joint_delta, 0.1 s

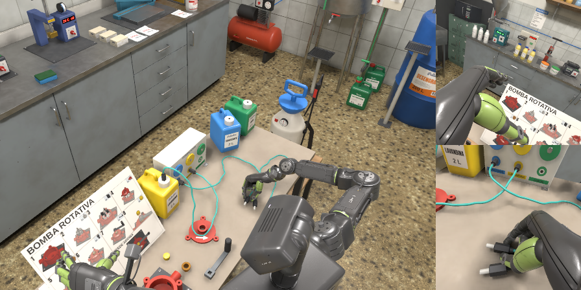R joints 61 82 -77 99 118 -38 -8, 445 -334 19, -12 47 -87, 97 25 0, 5, tips 12 32 124, 16 60 125, 7 45 62, -11 43 56, -22 42 51. L joints 30 87 37 144 75 -101 117, 335 339 406, 79 -33 -52, -48 -86 -18, 96, tips 15 12 123, 21 -106 124, 4 -106 125, -13 -107 122, -28 -104 102. Torso joints 351. Base. Camera -193 432 1180, 55 -50 -66, -64 -76 4

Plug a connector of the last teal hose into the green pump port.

R521502522483510437478503t500497500i499503500m500500500r500499500l501500500 B500500500
